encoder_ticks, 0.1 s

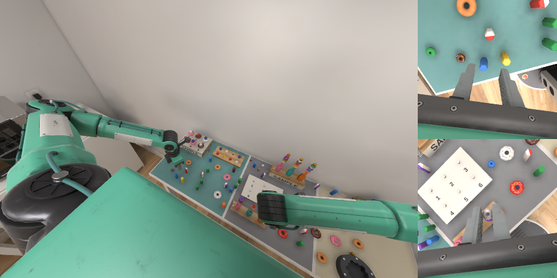R joints 72 25 -109 131 -136 106 145, 387 -107 194, 39 -27 -88, -57 -82 0, 15. L joints 65 76 -103 121 63 -62 25, 390 387 122, 1 -1 -100, -47 -88 0, 36. Torso joints 801. Base. Camera 123 41 790, 58 33 -75, 49 -87 0
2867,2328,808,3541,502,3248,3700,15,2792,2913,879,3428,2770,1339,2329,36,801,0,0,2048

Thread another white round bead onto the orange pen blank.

2865,2291,796,3540,513,3260,3739,8,2759,2926,857,3345,2773,1418,2255,36,801,0,0,2048
